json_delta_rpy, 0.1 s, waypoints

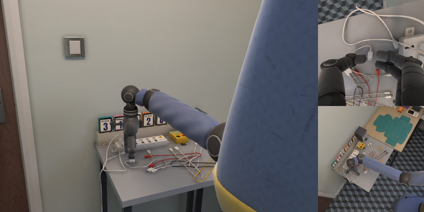R 862 -301 38, -1 0 -100, 82 -57 -1, 22, tips 0 -23 158, 15 21 160, -15 22 160. Base. Camera 48 349 602, 67 -67 -31, -70 -72 4

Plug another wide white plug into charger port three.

{"arm": {"position": {"x": -0.1, "y": 2.3, "z": -25.7}, "rotation": {"roll": 0.0, "pitch": -0.4, "yaw": -0.5}, "grip": 0.15, "thumb": {"thumb_x": 0.0, "thumb_y": -0.4, "thumb_z": -0.3}, "index": {"index_x": 0.0, "index_y": -0.1, "index_z": 0.1}, "middle": {"middle_x": 0.0, "middle_y": 0.6, "middle_z": -0.2}}}
